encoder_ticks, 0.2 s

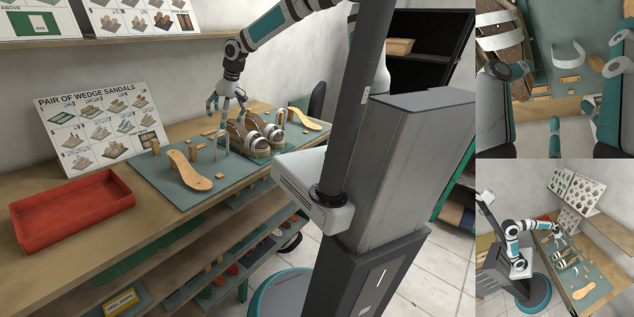R joints -31 5 117 -1 44 -17, 487 251 192, 21 11 -97, 64 74 22, 99, tips 0 -63 147, 111 -36 131, 32 45 147, -32 45 147, -112 -36 129. Torso joints 706. Base. Camera -402 577 543, 79 -35 -51, -39 -92 2
1698,2109,3378,2033,2548,1857,99,0,-63,147,111,-36,131,32,45,147,-32,45,147,-112,-36,129,706,0,0,2048

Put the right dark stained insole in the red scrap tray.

1717,2122,3365,2039,2558,1733,81,0,-55,147,113,-36,130,25,35,147,-25,35,147,-112,-36,130,706,0,0,2048
